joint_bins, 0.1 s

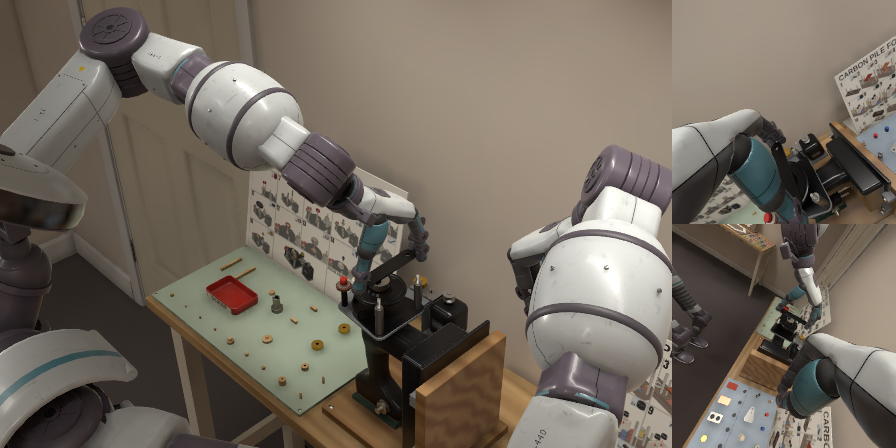R joints 126 66 -77 90 117 -94 -53, 675 -411 1179, -2 -17 -99, 11 98 -17, 0, tips 21 49 152, 25 66 155, 9 55 85. L joints 142 20 -102 112 72 -80 94, 669 -111 1114, 1 0 -100, -100 1 -1, 113, tips 23 9 153, 33 -122 155, 9 -126 155. Torso joints 426. Base. Camera -111 -908 1948, 54 63 -56, 75 -67 -4

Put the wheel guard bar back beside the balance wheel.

128 128 128 128 128 128 128 0 128 128 128 128 128 128 128 128 128 127 126 128 127 127 129 127 210 128 128 128 128 128 128 128 128 128 128 128 128 128
